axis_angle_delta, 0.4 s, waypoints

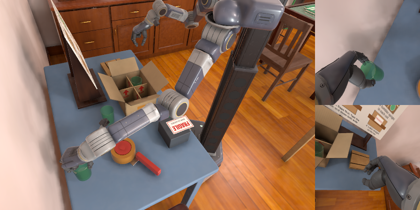R 460 -164 193, 0 0 -100, 97 26 0, 18, tips 15 31 124, 24 64 126, 6 63 125, -10 40 66, -21 39 60. L 518 616 111, 0 0 -100, -100 -1 0, 57, tips 15 -11 125, 24 -82 125, 6 -83 125, -10 -41 57, -22 -40 52. Base. Camera 223 934 825, 6 -69 -72, -99 -15 7

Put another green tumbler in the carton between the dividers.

right position: 0.0 -0.1 0.0; rotation: 0.97 -0.25 0.00 0.1; gripper: 1.8; thumb: 0.0 0.0 0.0; index: 0.0 0.0 0.0; middle: 0.0 0.0 0.0; ring: 0.0 0.0 0.0; little: 0.0 0.0 0.0
left position: -3.6 -5.2 5.6; rotation: -0.54 0.84 0.03 0.1; gripper: 4.2; thumb: 0.1 -1.4 -0.1; index: -0.1 0.8 -0.1; middle: 0.0 0.7 -0.1; ring: -0.1 -0.2 -0.2; little: 0.0 -0.1 -0.2
base: 0.0 0.0 0.0
